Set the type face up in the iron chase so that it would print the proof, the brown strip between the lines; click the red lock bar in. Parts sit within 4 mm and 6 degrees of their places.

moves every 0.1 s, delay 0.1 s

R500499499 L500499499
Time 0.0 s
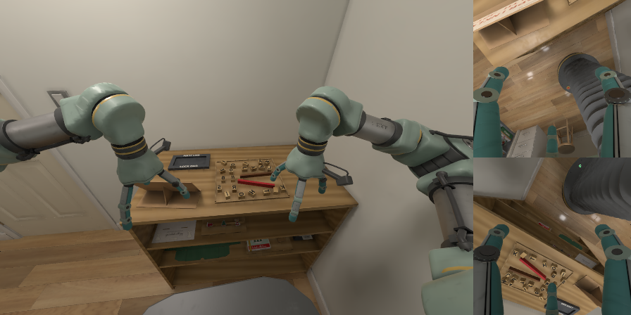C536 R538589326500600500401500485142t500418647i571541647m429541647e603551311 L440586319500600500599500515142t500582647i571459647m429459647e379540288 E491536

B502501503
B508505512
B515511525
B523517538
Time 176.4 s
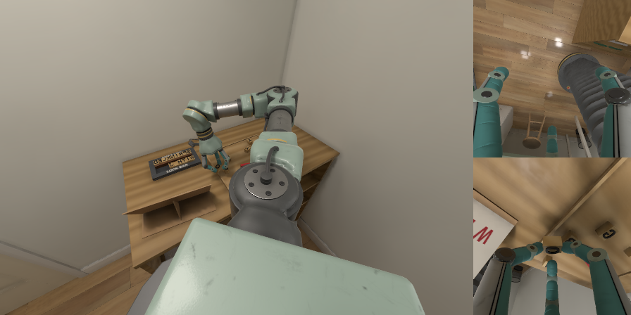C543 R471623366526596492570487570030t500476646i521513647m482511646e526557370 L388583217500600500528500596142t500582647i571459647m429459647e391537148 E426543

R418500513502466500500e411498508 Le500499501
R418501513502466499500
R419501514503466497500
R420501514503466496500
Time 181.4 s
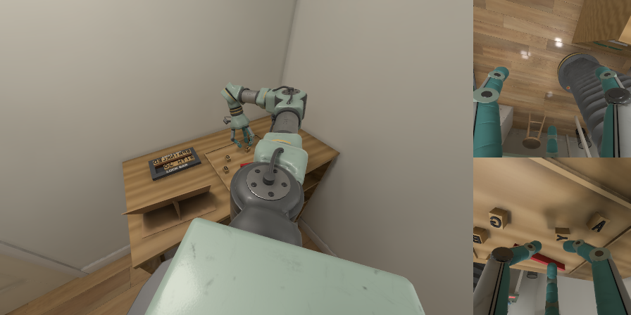C543 R510624406526594477592483535040t500472647i525515647m476514647e539557366 L388582217500600500528500596142t500582647i571459647m429459647e391537148 E426543

R508508501
R503509500
R501508499
R501506499
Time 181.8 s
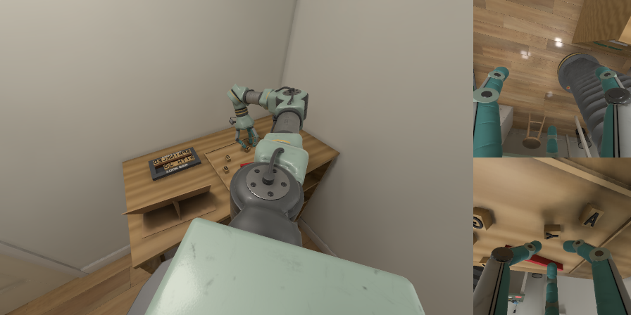C543 R513627407526593475593482532040t500472647i525515647m476514647e539558366 L388582217500600500528500596142t500582647i571459647m429459647e391537148 E426543

R501504499
R500502499
hold
hold
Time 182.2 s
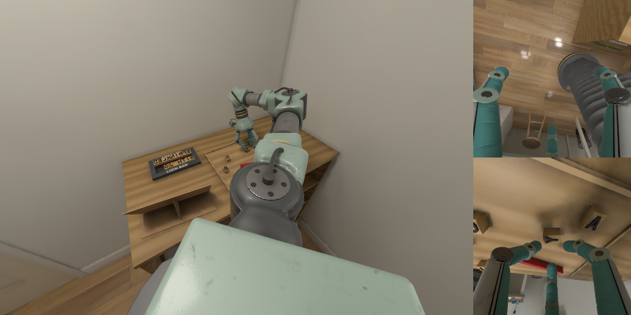C543 R513628407526593475593482532040t500472647i525515647m476514647e539558366 L388582217500600500528500596142t500582647i571459647m429459647e391537148 E426543

hold
R500504499
R500510499500499500500
R500512499
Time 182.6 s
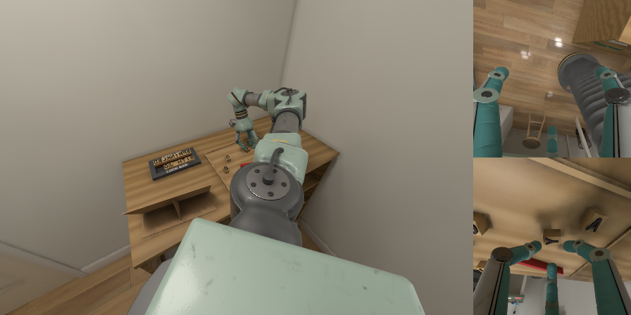C543 R513630407526593475593482532040t500472647i525515647m476514647e539558366 L388582217500600500528500596142t500582647i571459647m429459647e391537148 E426543

R500511499
hold
hold
hold
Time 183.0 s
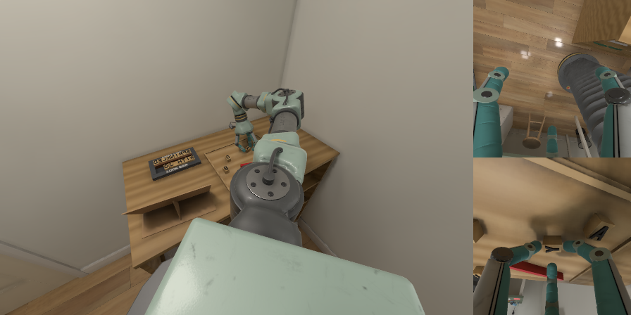C543 R512633407526593476593482533040t500472647i525515647m476514647e538558367 L388582217500600500528500596142t500582647i571459647m429459647e391537148 E426543

Rt500505500i496497500m504498500
Rt500506500i495497500
Rt500506500i495497500m504498500
Rt500501499i499499499m504498500
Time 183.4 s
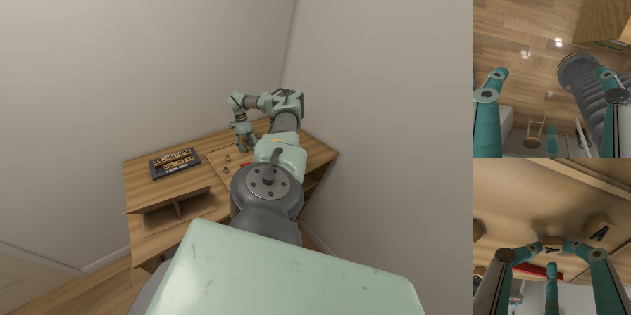C543 R512633407526593476593482533033t500476647i522514647m479512647e538558367 L388582217500600500528500596142t500582647i571459647m429459647e391537148 E426543

Rt500503499i496496498m503498499
hold
R501497499t500505499m502499499
R501491499i496496498
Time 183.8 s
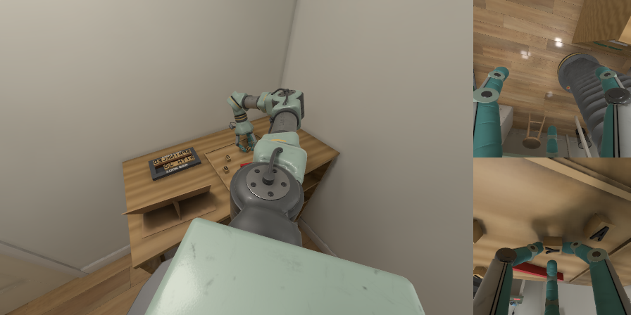C543 R512633407526593476593482533030t500477647i521513647m482510646e538558367 L388582217500600500528500596142t500582647i571459647m429459647e391537148 E426543

R501484499
R501478498
R501476498
R501481498
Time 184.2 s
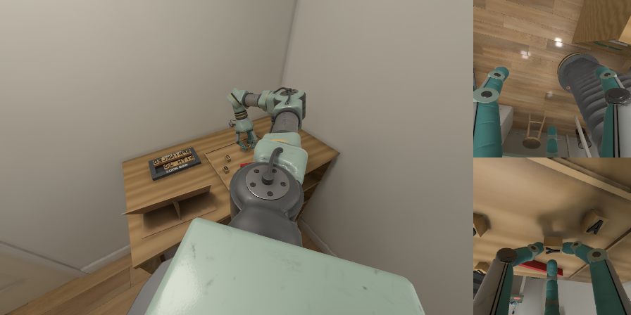C543 R513628407526593476593482533029t500477647i521514647m483510646e539557366 L388582217500600500528500596142t500582647i571459647m429459647e391537148 E426543

hold
hold
hold
hold
R492496496502504500500
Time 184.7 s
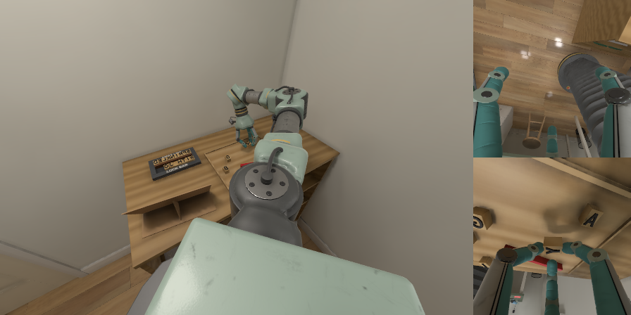C543 R513625407526593476593482533029t500477647i521514647m483510646e540557366 L388582217500600500528500596142t500582647i571459647m429459647e391537148 E426543

R481495492503509500500
R463494487506518501500i497495499
R448494482507526502500e488505504 Le499500502
R434494477508534503500e483505505
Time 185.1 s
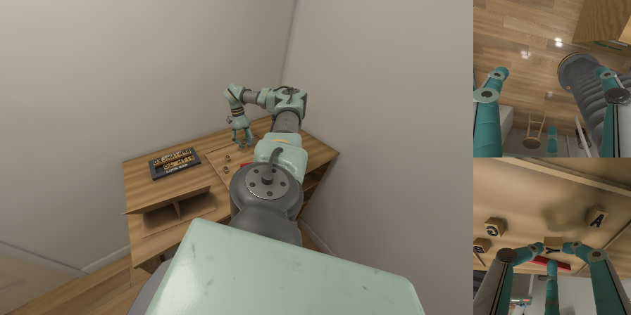C543 R503625404522595477597482517029t500477647i521514647m483510646e538557366 L388582217500600500528500596142t500582647i571459647m429459647e391537148 E426543

R425494474508539503500
R421494472508542504500
R418495470507543504500
R418496470505544505500
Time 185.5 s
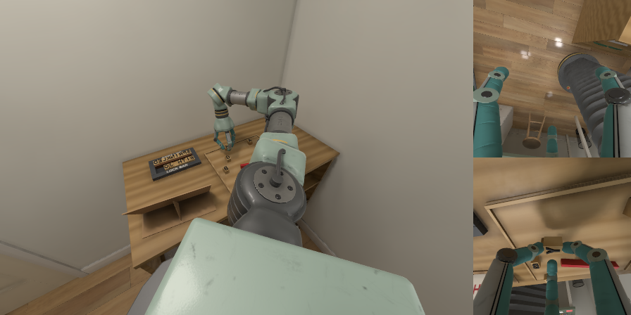C543 R479624397509597479596485474029t500477647i521514647m483510646e531558369 L388583217500600500528500596142t500582647i571459647m429459647e391537148 E426543

R417497470503545505500
R417498470501545505500
R417499470500546505500
R417500470498545506500
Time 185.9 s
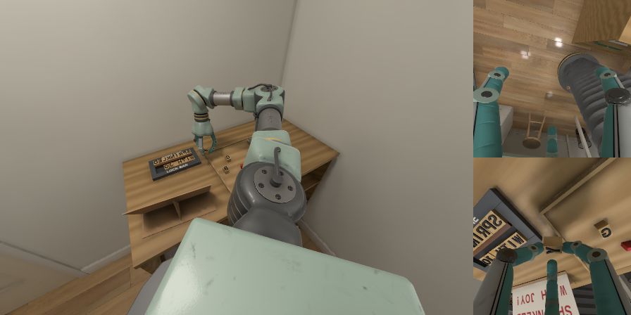C543 R452624388495598481574491433029t500477647i521514647m483510646e520556371 L388583217500600500528500596142t500582647i571459647m429459647e391537148 E426543

R418502470497545506500e452495502
R418503470495544506500e449497502
R421503471494543506500e449498500
R429504474493538506500e453501498
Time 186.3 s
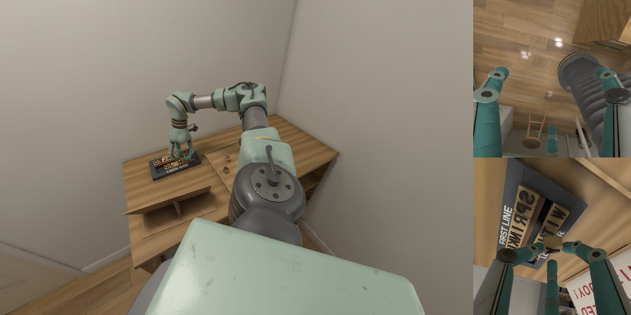C543 R426625379480597483535491407029t500477647i521514647m483510646e505555372 L388583217500600500528500596142t500582647i571459647m429459647e391537148 E426543

R440504478493533505500
R456503484495524504500
R471502489496516503500
R485503493498509502500
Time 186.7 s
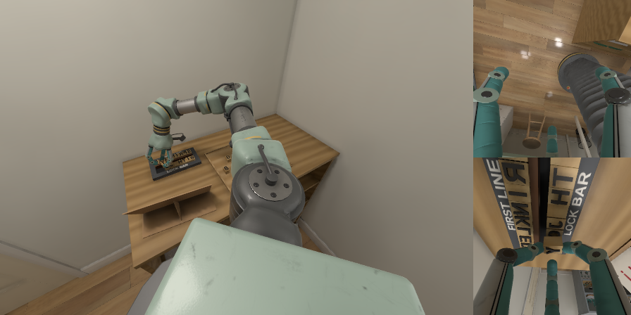C543 R409626374471594484507486401029t500477647i521514647m483510646e495555371 L388583217500600500528500596142t500582647i571459647m429459647e391537148 E426543

R494506496
R499510498
R500512499
R502513498503500501500
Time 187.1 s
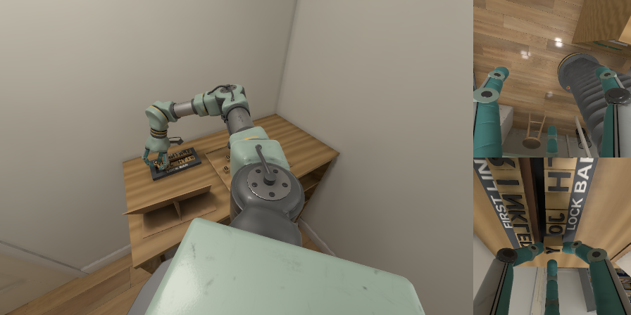C543 R407629374470594484503485401029t500477647i521514647m483510646e493557371 L388583217500600500528500596142t500582647i571459647m429459647e391537148 E426543

R504511497504500503500
R507507498504500503500
R509504500t500503499i497496499
Rt500501500i499499500
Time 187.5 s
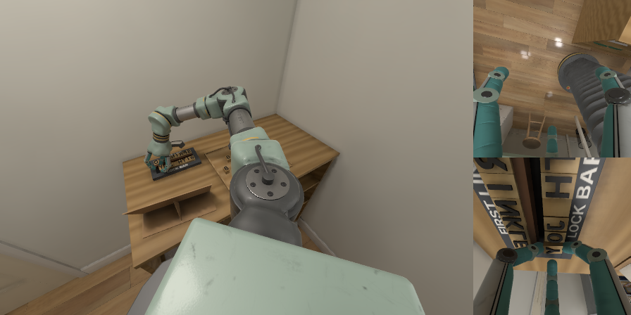C543 R409633373467594488504488401029t500477647i521514647m483510646e496558372 L388583217500600500528500596142t500582647i571459647m429459647e391537148 E426543

Rt500501500i501500500
Rt500501500
hold
hold
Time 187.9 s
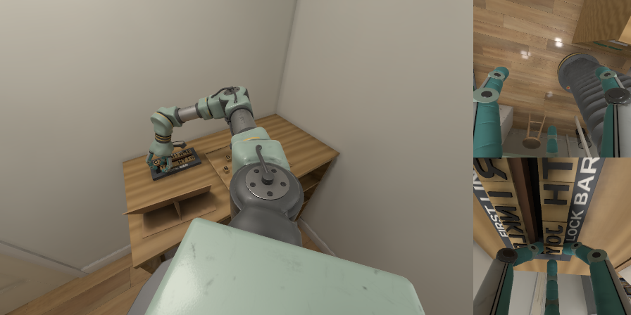C543 R409633374467594488504489401029t500477648i520515647m483510646e497558372 L388583217500600500528500596142t500582647i571459647m429459647e391537148 E426543

R501499498t500495499i506501500m496502500
Rt500493499i508502500m495503500
R501498498t500493500i509502501
R501497499t500494500i509502501
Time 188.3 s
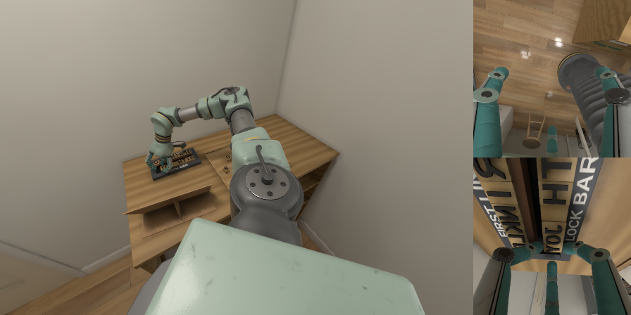C543 R409633374467594488504489401037t500474646i523516646m479512646e497558372 L388583217500600500528500596142t500582647i571459647m429459647e391537148 E426543

R501497500t500494501i508502502
R501496500
R501493500
R501488499
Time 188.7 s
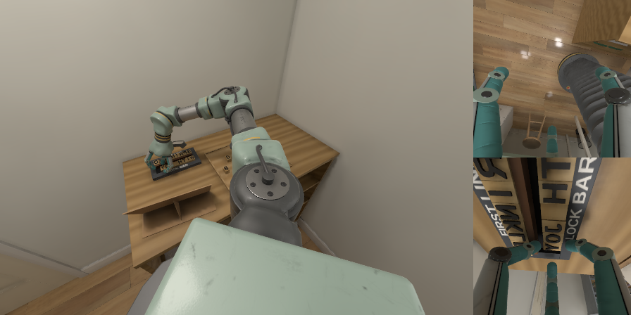C543 R410632374467594488504489401043t500470646i529517647m478513646e497558372 L388583217500600500528500596142t500582647i571459647m429459647e391537148 E426543

R503483498t500498502i501500501
R507480497500499500500t500499500i497498499
R518482494t500504499i493496498m501499500
R530486491500498499500i496498499m499501501
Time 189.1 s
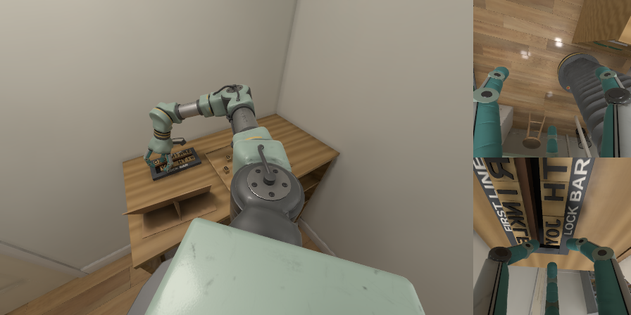C543 R411627373467594488504489401043t500469647i528516647m478513646e500556372 L388583217500600500528500596142t500582647i571459647m429459647e391537148 E426543

R546490487499497499500t500505499i496498499m501499500
R558492485499495499500t500501500i499499500m498501501
R569493483499494499500
R574494481498494499500
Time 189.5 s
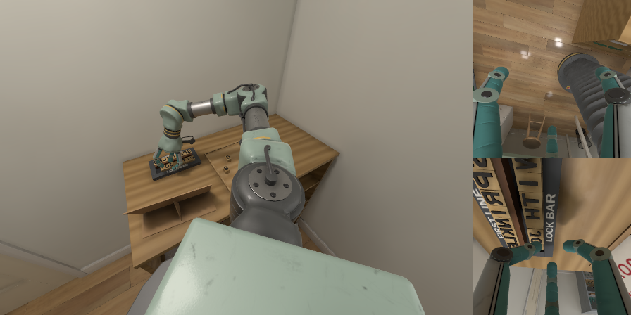C543 R427625369469594486508488401039t500472646i525514646m477513647e515556372 L388583217500600500528500596142t500582647i571459647m429459647e391537148 E426543

R577494479498494499500
R578495479498494499500m499501500e572508480
R578496479498494499500e572510476
R578497479498494499500e570510471
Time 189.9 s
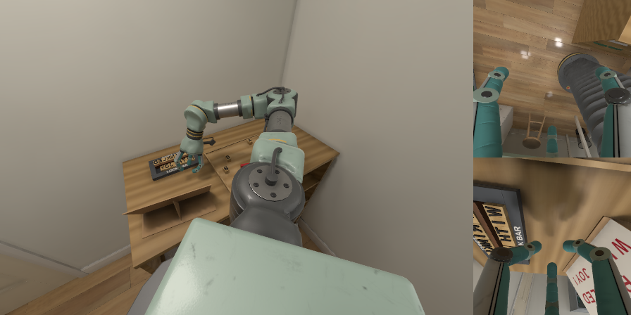C543 R451623363470594483514486402040t500472646i525514646m476514647e539558366 L388583217500600500528500596142t500582647i571459647m429459647e391537148 E426543

R578498478498494499500e568508466
R578498478498494499500e566504461
R578498479498494499500e565499456
R575498480498494499500e559496454
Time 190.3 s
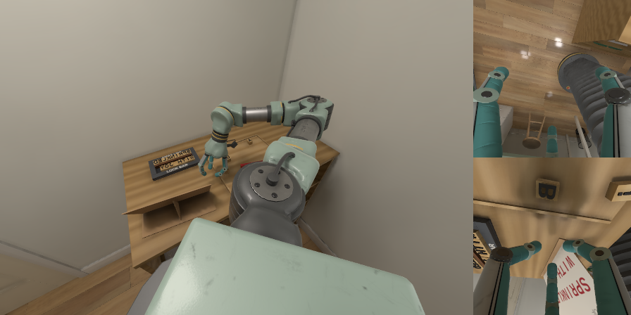C543 R475623357472594479520484403041t500472646i525514646m475514647e561560354 L388582217500600500528500596142t500582647i571459647m429459647e391537148 E426543

R568499482498494499500e552495455
R557500484
R542502488499497500500
R528504492499498500500
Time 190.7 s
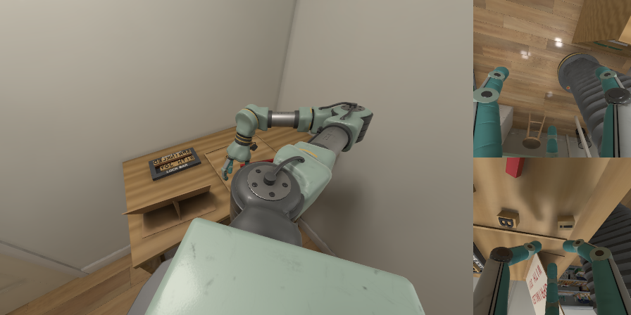C543 R494624352473593476525483405041t500472646i525514646m475514647e575559341 L388583217500600500528500596142t500582647i571459647m429459647e390537148 E426543

R516507495
R508509498
R503509499
R501508499
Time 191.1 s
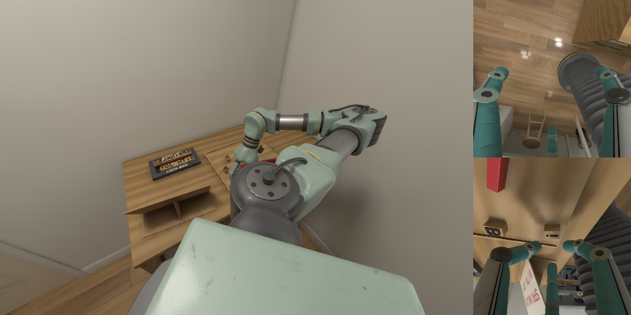C543 R498626351474593475526482405041t500472646i525514646m475514647e578559338 L388583217500600500528500596142t500582647i571459647m429459647e391537148 E426543

R500506499
R500504499
hold
hold
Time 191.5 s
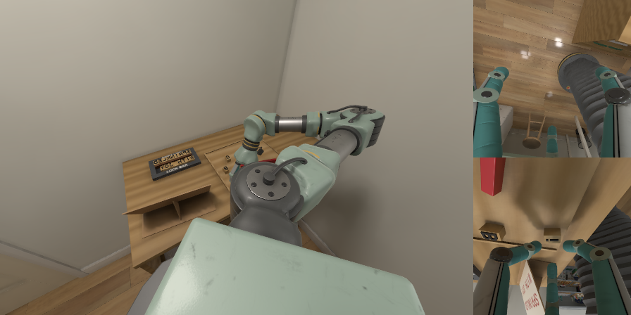C543 R498628351474593475526482405041t500472646i525514646m475514647e577559338 L388583217500600500528500596142t500582647i571459647m429459647e391537148 E426543

hold
R501499499
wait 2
R500505498
R500511497
R500513497
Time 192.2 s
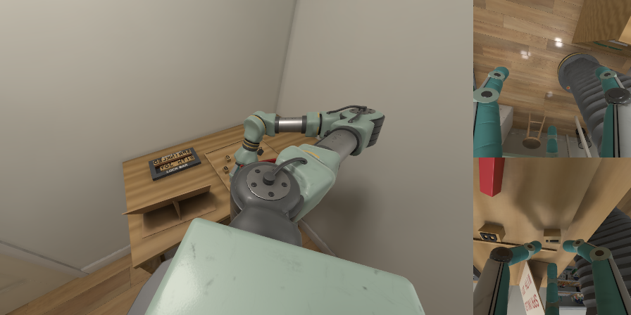C543 R498630351474593475526482405041t500472646i525514646m475514647e577560339 L388583217500600500528500596142t500582647i571459647m429459647e391537148 E426543

R500511498
hold
R500503499
hold
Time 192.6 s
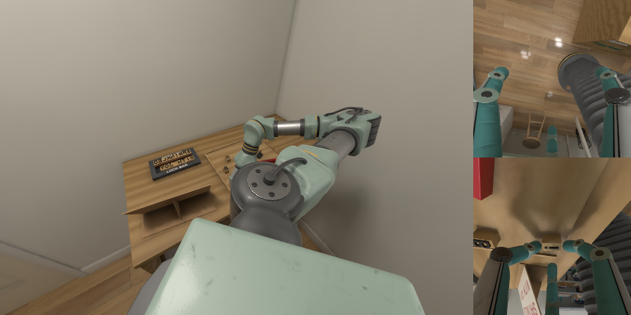C543 R498633350474593475526482405041t500472646i525514646m475514647e577561339 L388583217500600500528500596142t500582647i571459647m429459647e391537148 E426543

Rt500504500i496498500m504498500
Rm504497500
Rt500505500i496498500m504497500
Rt500501500i499500500
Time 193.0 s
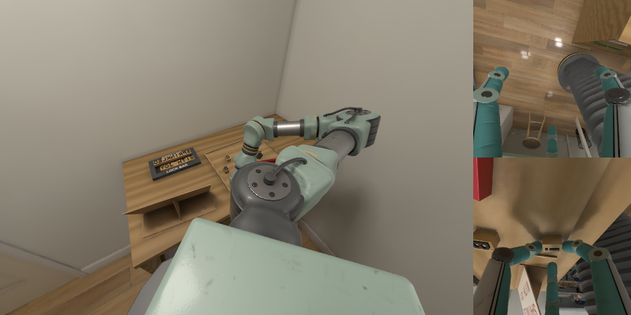C543 R498634350474593475526482405034t500475647i522513647m478512647e576561339 L388583217500600500528500596142t500582647i571459647m429459647e391537148 E426543

Rt500502499i496498498m503498498
Ri497497498
R501497499t500504499i496496499m503499499
R501491499
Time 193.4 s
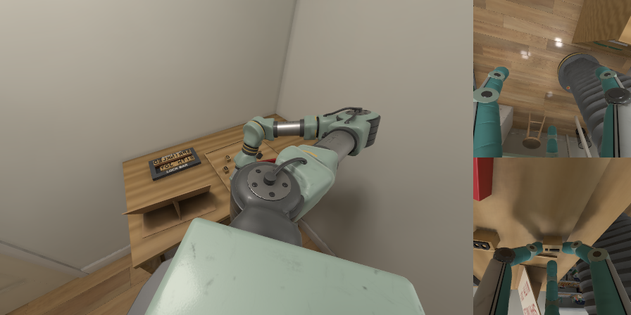C543 R498634350474593475526482405031t500475646i521513646m482510645e576561339 L388583217500600500528500596142t500582647i571459647m429459647e391537148 E426543

R501484499e501497499
R501478499t500503499e500496499
R501476498e500495499
R501481498
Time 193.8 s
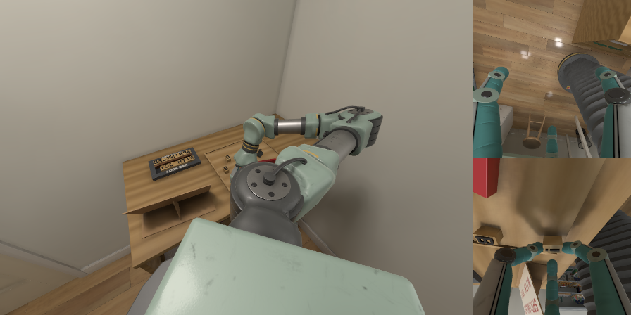C543 R498629351474593475526482405029t500476647i521513647m483510645e577559338 L388583217500600500528500596142t500582647i571459647m429459647e391537148 E426543

hold
hold
hold
hold
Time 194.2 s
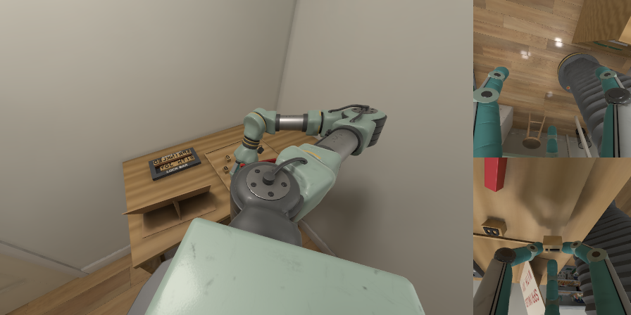C543 R498626350474593475526482405029t500476647i521513647m483510645e578559338 L388583217500600500528500596142t500582647i571459647m429459647e391537148 E426543

R492497501503493500500
R483496503506485500500
R467494506511471501500
R454494509515460501500e450492548
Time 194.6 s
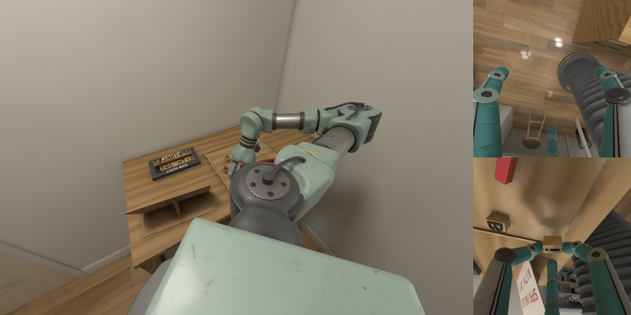C543 R494625352477595477538487409029t500476647i521513647m483510645e573557343 L388583217500600500528500596142t500582647i571459647m429459647e390537148 E426543

R441493512518449500500i498495498e431492556
R432494514519441499500e418494558
R427494514518436498500e407498554
R425495514516433496500
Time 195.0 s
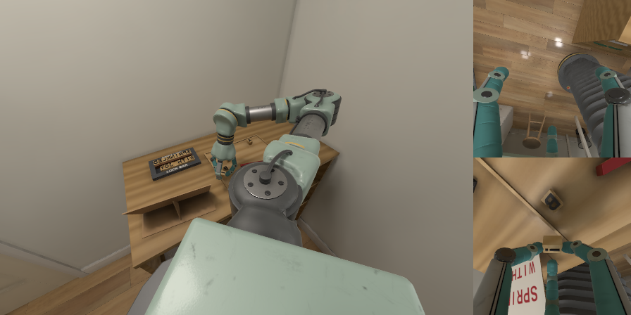C543 R475624356489598486583501445030t500476647i522512647m483510645e551555361 L388583217500600500528500596142t500582647i571459647m429459647e391537148 E426543

R425495514514433495500
R425496513512432493500
R425496513509432491500
R424497513507432489500
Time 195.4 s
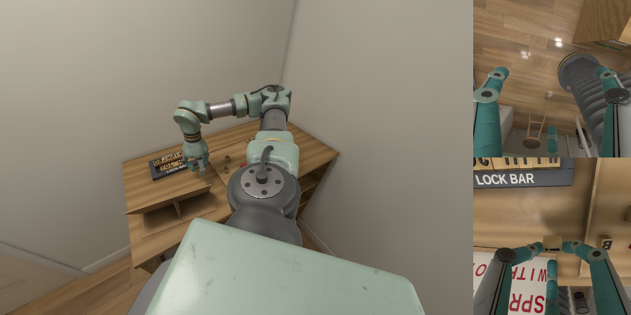C543 R452623362503600497599497515030t500476647i522512647m483510645e520557371 L388583217500600500528500596142t500582647i571459647m429459647e391537148 E426543

R424498513504432487500e394501500
R425499513502432485500e395493491
R426499514500433483500
R429499514498435482500
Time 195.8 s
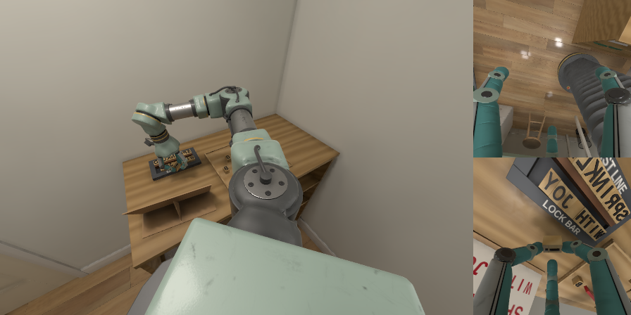C543 R429623367518598507562483576030t500476647i522512647m483510645e488557370 L388583217500600500528500596142t500582647i571459647m429459647e391537148 E426543

R436499513497442482500
R446499511496451484500
R461500508496464488500
R474501505497476492500
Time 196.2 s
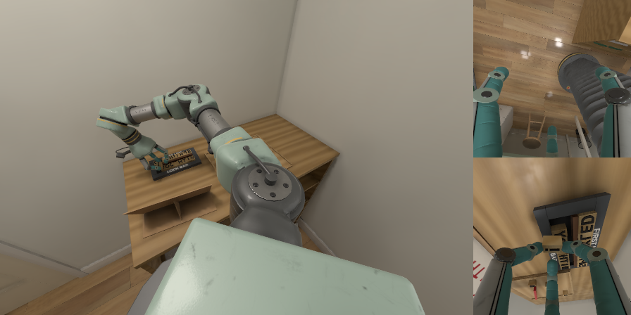C543 R411624371529594516508481598030t500476647i522512647m483510645e463553361 L389583217500600500528500596142t500582647i571459647m429459647e392537148 E426543

R487503502498486496500
R494504500
R499505500
R500504499
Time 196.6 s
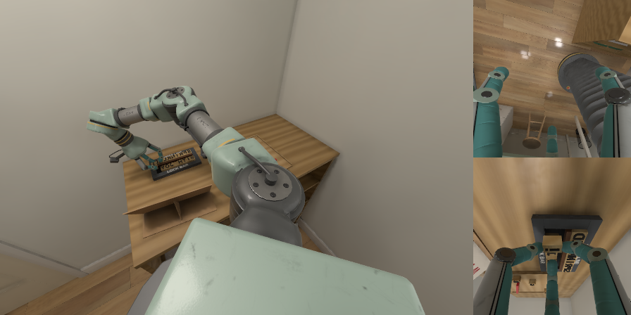C543 R407625372531593518496482598030t500476647i522512647m483510645e458554358 L389583217500600500528500596142t500582647i571459647m429459647e392537148 E426543

R501503499
R501502499
hold
hold
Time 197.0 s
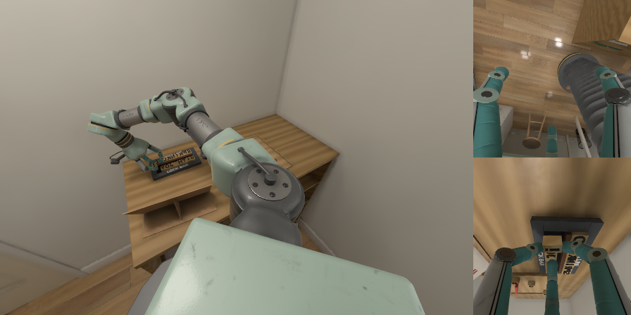C543 R407627372531593518496482598030t500476647i522512647m483510645e458554358 L388583217500600500528500596142t500582647i571459647m429459647e392537148 E426543

hold
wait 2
R501505499500502501500
R501511499500504502500
R503511500
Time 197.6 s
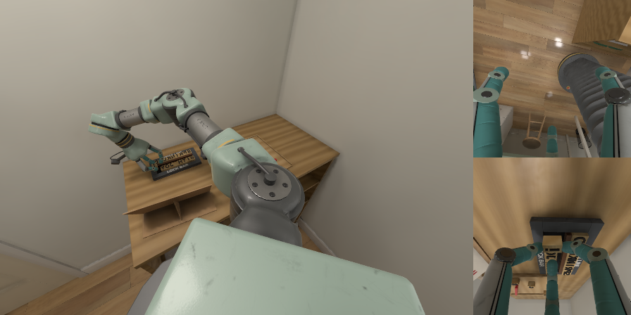C543 R407628372530594518497482598030t500476647i522512647m483510645e458555358 L388583217500600500528500596142t500582647i571459647m429459647e392537148 E426543

R505507501
R506503502
R506500501
R506499501
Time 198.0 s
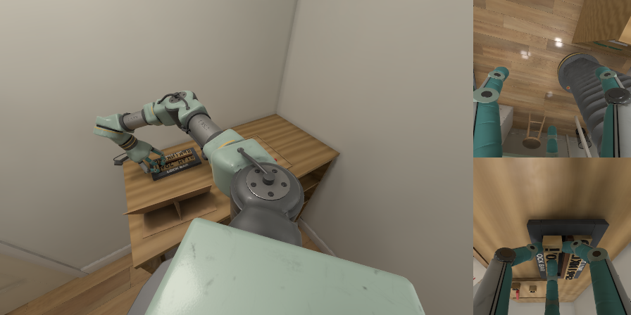C543 R408631373530594517499482598030t500476647i522512647m483510645e460557359 L389583217500600500528500596142t500582647i571459647m429459647e392537148 E426543

R505499501
R504501500502500502500
R503504498504500503500
R503505497505500503500
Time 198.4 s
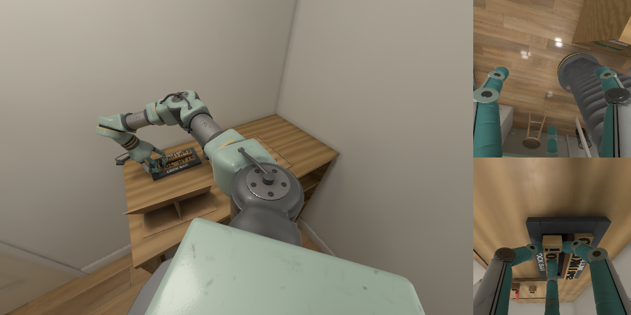C543 R409631374528594518500481598030t500476647i522512647m483510645e461557360 L388583217500600500528500596142t500582647i571459647m429459647e392537148 E426543

R502504497
R501502497
R501501498
hold
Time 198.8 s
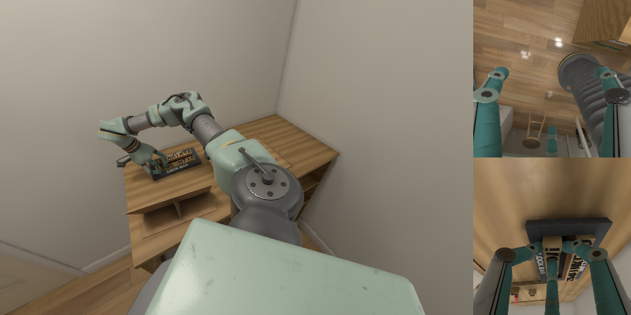C543 R409633373527594521500478598030t500476647i522512647m483510645e462558361 L388583217500600500528500596142t500582647i571459647m429459647e392537148 E426543

hold
hold
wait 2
R502500499
hold
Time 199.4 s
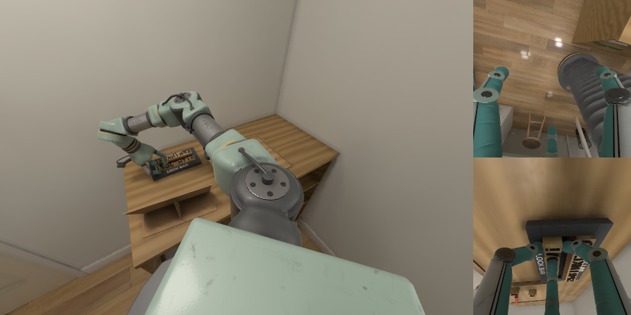C543 R409633373527594521500478598030t500476646i522512647m483510645e462558361 L388583217500600500528500596142t500582647i571459647m429459647e391537148 E426543

hold
Ri496497499
hold
hold
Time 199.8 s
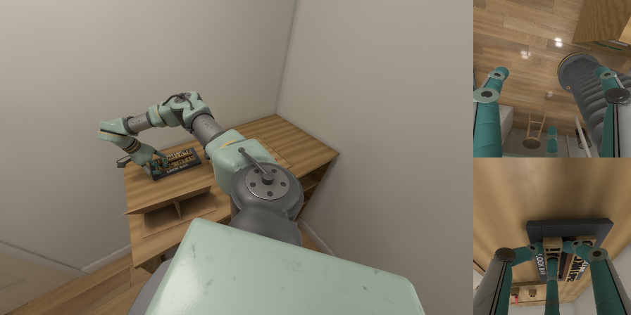C543 R409633373527594521500478598030t500477646i522513647m483510645e462558361 L388583217500600500528500596142t500582647i571459647m429459647e392537148 E426543

hold
R502499499t500501500i498498499
R502498499t500499500i500499500
Rt500498500i501501500m499501500
R502497499t500497500i502501500m497502500
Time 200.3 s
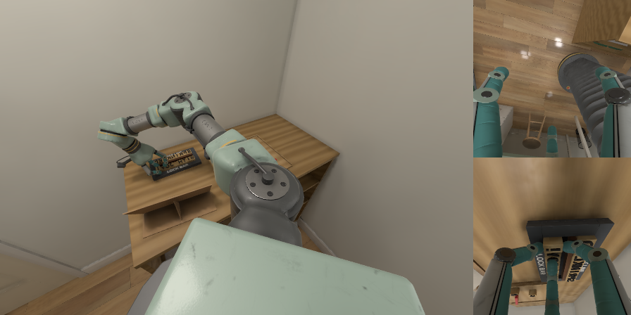C543 R410633373527594521500478598031t500476646i523514647m483510645e462558361 L388583217500600500528500596142t500582647i571459647m429459647e392537148 E426543

R501496499t500497500i502501500
R501495499
R501491499m497502500
R501487499i500500499m496502501
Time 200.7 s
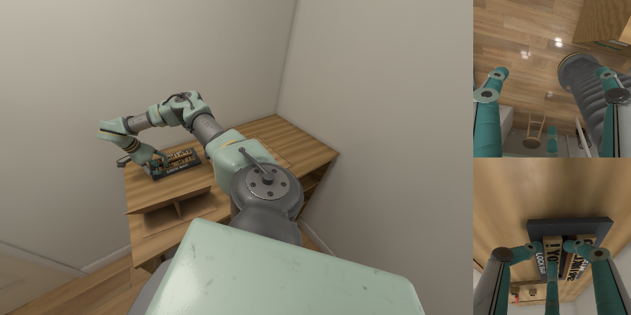C543 R410632373527594521500478598037t500473646i525515647m480512645e462557361 L388583217500600500528500596142t500582647i571459647m429459647e391537148 E426543

R504483499500501500500t500499500
R508481500501503501500t500502501i497498500m500500501
R521483501501508503500t500502500i496497499m502498500
R536487503502515506500t500502500i498499500m501499500
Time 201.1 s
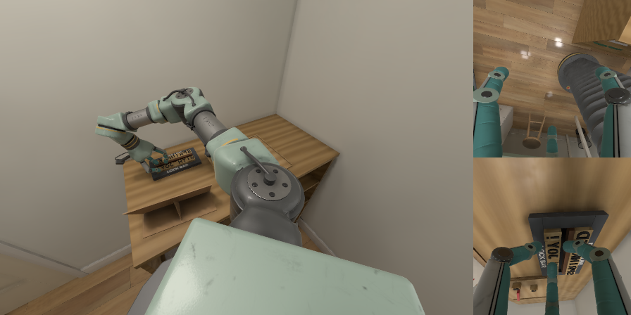C543 R412627373527594521503477597035t500474647i523513646m478513646e465554362 L389583217500600500528500596142t500582647i571459647m429459647e392537148 E426543

R555491505503522508500t500503499i497498499m503498499
R569494508504529510500t500500501i500500501m500500501
R581494509504533511500
R587495509503537512500t500499500
